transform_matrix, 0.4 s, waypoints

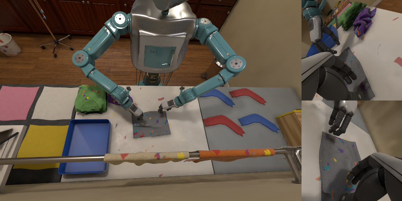R 504 -147 62, 2 -2 -100, 56 83 0, 32, tips 15 24 124, 21 70 125, 4 71 125. L 458 49 55, 3 0 -100, -18 98 0, 28, tips 15 -26 124, 21 -69 125, 4 -70 125. Base. Camera 812 -132 905, -45 9 -89, 2 100 9
right matrix: -0.827 0.562 0.023 0.504 0.562 0.827 -0.020 -0.147 -0.030 -0.003 -1.000 0.062; gripper: 0.032; thumb: 0.015 0.024 0.124; index: 0.021 0.070 0.125; middle: 0.004 0.071 0.125
left matrix: -0.983 -0.184 0.026 0.458 -0.184 0.983 0.001 0.049 -0.026 -0.003 -1.000 0.055; gripper: 0.028; thumb: 0.015 -0.026 0.124; index: 0.021 -0.069 0.125; middle: 0.004 -0.070 0.125
base: 0.000 0.000 0.000

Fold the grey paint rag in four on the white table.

right matrix: -0.891 0.446 0.081 0.532 0.444 0.895 -0.039 -0.101 -0.090 0.001 -0.996 0.071; gripper: 0.033; thumb: 0.015 0.023 0.124; index: 0.021 0.071 0.125
left matrix: -0.989 -0.136 0.056 0.461 -0.137 0.991 -0.006 0.053 -0.055 -0.014 -0.998 0.057; gripper: 0.033; thumb: 0.015 -0.024 0.124; index: 0.021 -0.070 0.125; middle: 0.004 -0.071 0.125
